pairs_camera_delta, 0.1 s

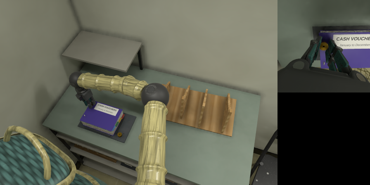R -299 64 1373, 11 57 81, 76 48 -44, 23. Base. Camera 1213, -11 -58 -80

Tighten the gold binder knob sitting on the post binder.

position x=+0 y=+0 z=+0 rotation rx=-0.2 ry=-1.1 rz=-1.5 grip=-6
